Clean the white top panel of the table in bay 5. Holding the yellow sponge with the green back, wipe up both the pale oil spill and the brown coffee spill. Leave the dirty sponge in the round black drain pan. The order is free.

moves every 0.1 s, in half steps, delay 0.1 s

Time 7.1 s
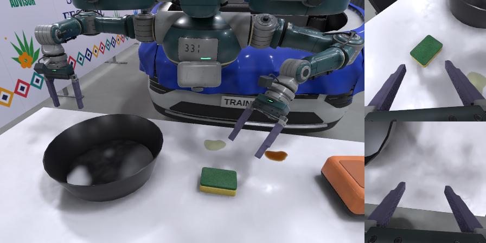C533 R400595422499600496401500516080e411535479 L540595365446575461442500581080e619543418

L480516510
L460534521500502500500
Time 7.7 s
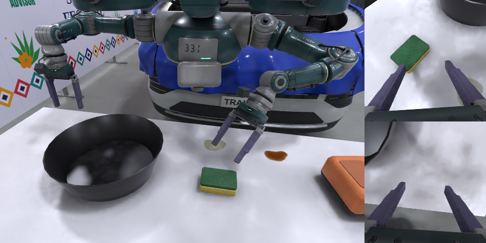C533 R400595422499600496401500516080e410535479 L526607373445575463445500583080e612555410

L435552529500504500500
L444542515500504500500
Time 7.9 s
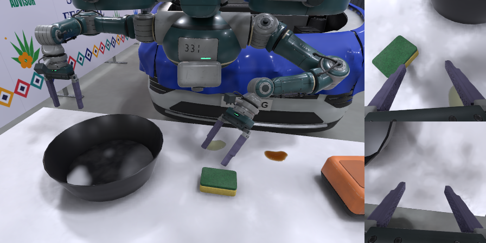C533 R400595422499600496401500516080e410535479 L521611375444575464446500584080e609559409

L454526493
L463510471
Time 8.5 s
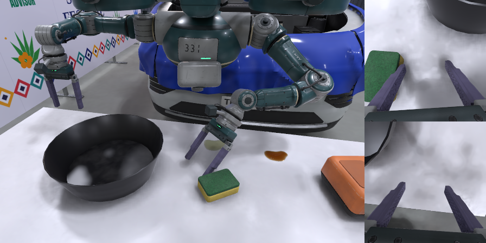C533 R400595422499600496401500516080e411535479 L509616367444575465447500585080e596566402

L506460484
L522438504e526460494
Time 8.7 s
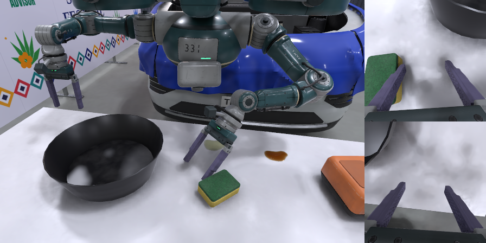C533 R400595422499600496401500516080e411535479 L509612364444575464447500585080e596565400

L550438503500498500500
L570452485500496500500
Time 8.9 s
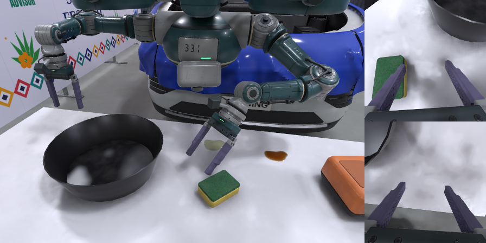C533 R400595422499600496401500516080e411534479 L513606365444574464447501585080e601559401

L583474465502494500500
L581490455502494500500
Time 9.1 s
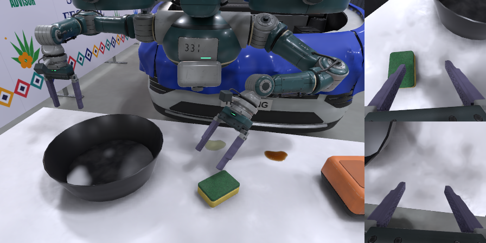C533 R400595422499600496401500516080e411534479 L521603362444575463445500584080e606555404

R500500500 L571498457500494500500
L553498469
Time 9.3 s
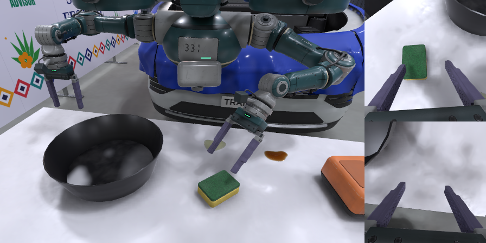C533 R400595422499600496401500516080e410534479 L529602358445575462443500582080e610552407

L528500483
hold
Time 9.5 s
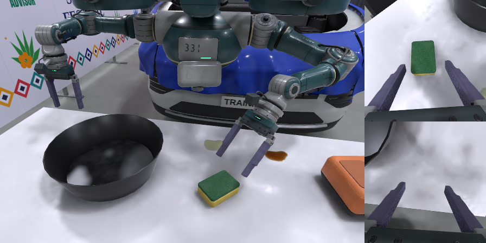C533 R400595422499600496401500516080e411534479 L532602356445575462443500582080e611551408

hold
hold
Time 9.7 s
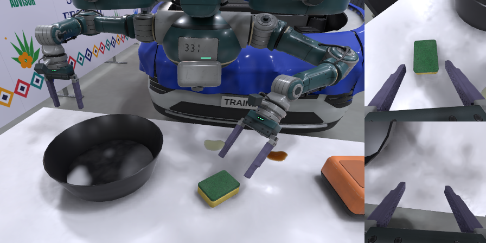C533 R400595422499600496401500516080e411534479 L532602355445575462443500582080e612551408

hold
hold
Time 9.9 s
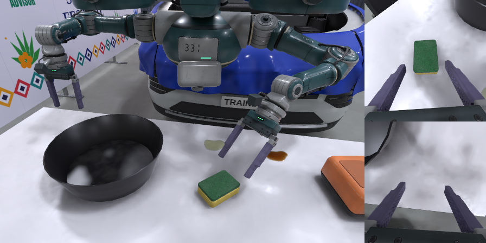C533 R400595422499600496401500516080e411534479 L532602355445575462443500582080e612551408

L500502502
hold
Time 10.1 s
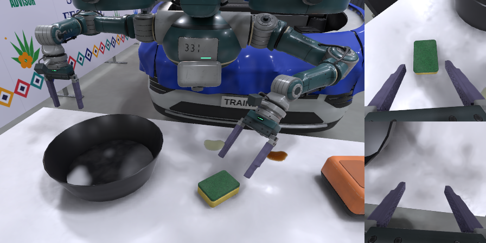C533 R400595422499600496401500516080e411534479 L532602356445575462443500582080e612551408

hold
hold
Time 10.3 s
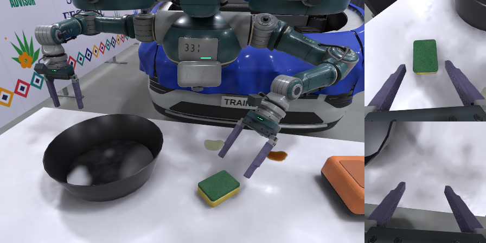C533 R400595422499600496401500516080e411534479 L532602356445575462443500582080e612551408

L484520488500502500500
L470538477500506500500
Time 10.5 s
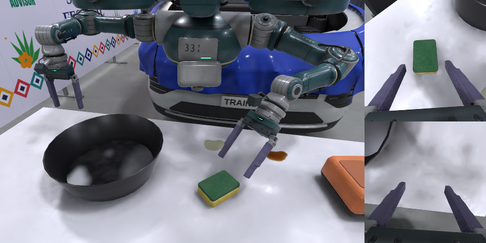C533 R400595423499600496401500516080e411534479 L532602356445575462443500582080e612551408

L460548473500506500500
L464544475
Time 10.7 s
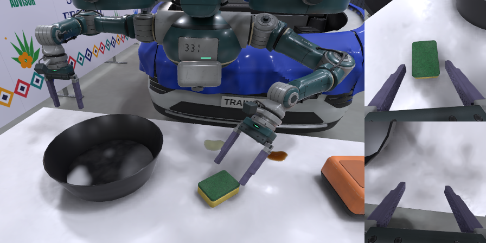C533 R400595422499600496401500516080e411534479 L529607353444575464445500584080e609554406

L468542479500502500500
L474536484
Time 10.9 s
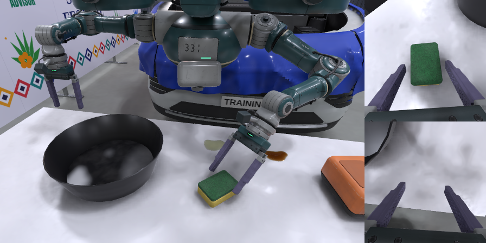C533 R400595422499600496401500516080e411534479 L525612350444575464446500584080e605557403

L484522490
hold
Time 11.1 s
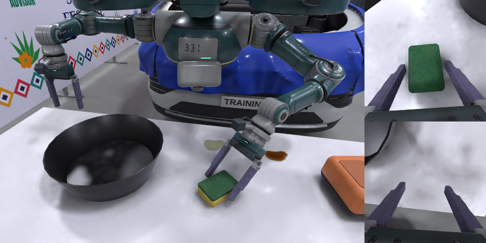C533 R400595422499600496401500516080e411534479 L522615349444575465446500584080e601560401

hold
L500500500
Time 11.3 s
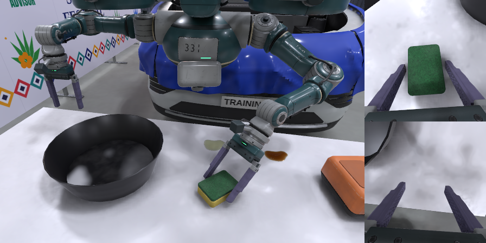C533 R400595422499600496401500516080e411534479 L522616349444575464446500584080e601560401

hold
L500500500500500500460
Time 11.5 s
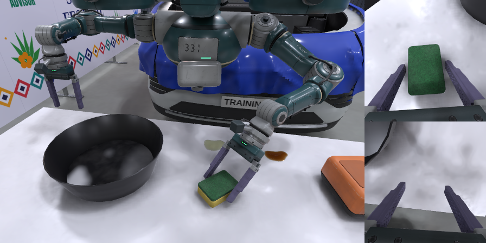C533 R400595422499600496401500516080e411534479 L522616349444575464446500584080e601560401

L500500498500500500460
L500500498500500500460
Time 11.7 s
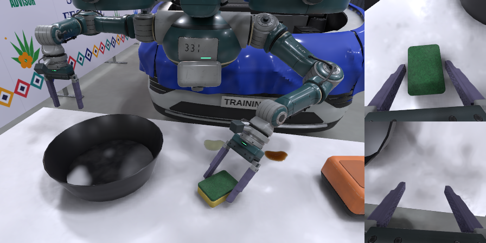C533 R400595422499600496401500516080e411534479 L522616349444575464446500584080e601560401

hold
L500500500500500500465
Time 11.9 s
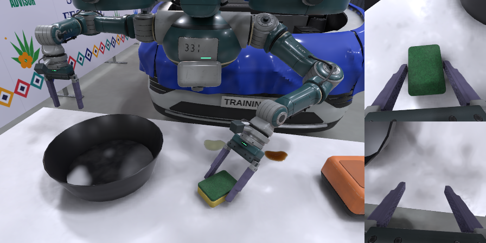C533 R400595422499600496401500516080e411534479 L522616348444575464446500584064e600560401

hold
hold
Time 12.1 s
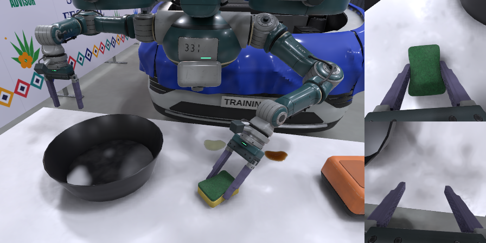C533 R400595422499600496401500516080e411534479 L522616348444575464446500584051e600560401

hold
hold
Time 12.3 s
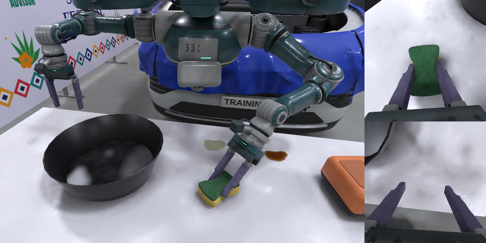C533 R400595422499600496401500516080e411534479 L522615348444575464446500584040e600560401

hold
hold
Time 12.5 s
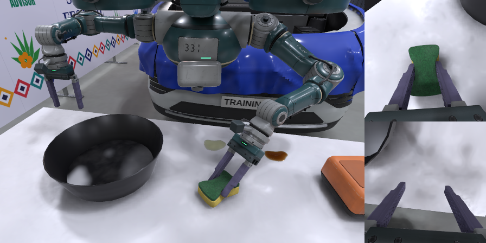C533 R400595422499600496401500516080e411534479 L522615348444575464446500584040e601560401

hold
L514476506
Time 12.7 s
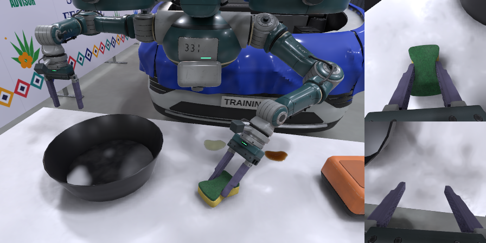C533 R400595422499600496401500516080e411534479 L522615348444575464446500584040e601560401

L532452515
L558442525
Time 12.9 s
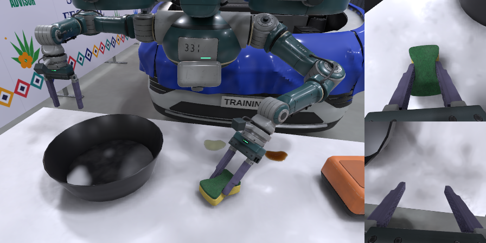C533 R399595422499600496401500516080e411534479 L524612349444575464446500584039e602559401

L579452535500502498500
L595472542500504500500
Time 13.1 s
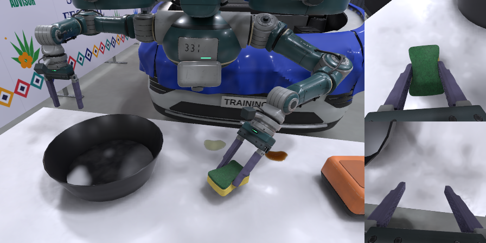C533 R400595422499600496401500516080e411534479 L530607352444575464446500584051e607555404

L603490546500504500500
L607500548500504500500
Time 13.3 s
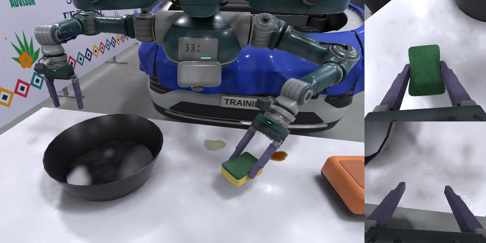C533 R400595422499600496401500516080e411534479 L543604358444575465447501585059e617547415

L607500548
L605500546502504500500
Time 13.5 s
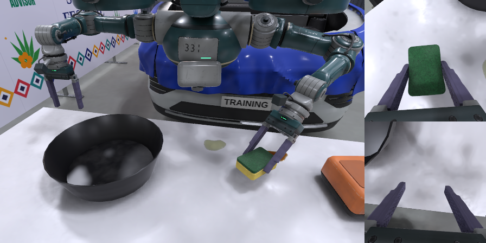C533 R400595423499600496401500516080e411534479 L554604363443575465448501586062e622541423

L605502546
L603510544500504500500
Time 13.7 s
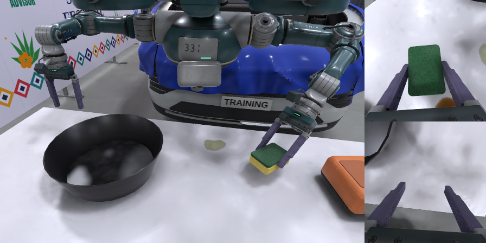C533 R400595423499600496401500516080e411534479 L561604366443575466449500586063e624538427

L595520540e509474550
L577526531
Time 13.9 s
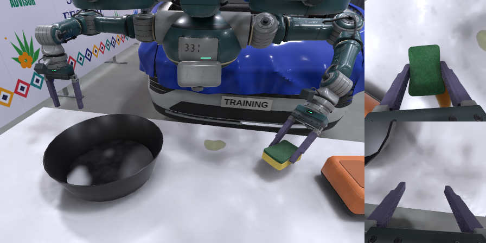C533 R400595423499600496401500516080e411534479 L574606372443575466450501587048e625532436

L554526523
L530520513
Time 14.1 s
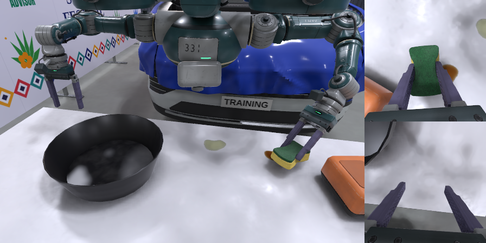C533 R400595423499600496401500516080e411534479 L580609374443575466450501587040e626532438

L510510504
hold
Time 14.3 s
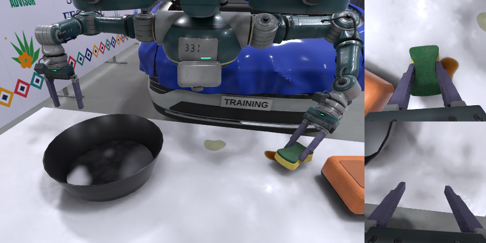C533 R400595423499600496401500516080e411534479 L581610375443575466450501587039e626532438

hold
hold
